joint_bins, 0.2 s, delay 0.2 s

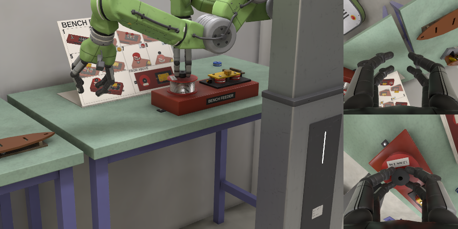R joints -49 -31 90 44 133 130 -141, 328 93 117, -1 -1 -100, 80 -60 0, 19, tips 18 -18 145, 18 17 145, -18 17 145, -18 -18 145. L joints 78 -48 78 86 154 134 -57, 243 481 157, 41 4 -91, 42 88 22, 30, tips 18 23 146, 18 -23 146, -18 -23 147, -18 23 147. Torso joints 797. Base. Camera -1003 1163 569, 75 -58 -33, -61 -79 0

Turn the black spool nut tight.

128 133 116 140 122 136 194 7 128 128 128 128 129 128 128 128 128 128 128 128 128 128 128 128 128 128 128 61 128 128 128 128 128 128 128 128 128 128 128 128 128 128 128 128
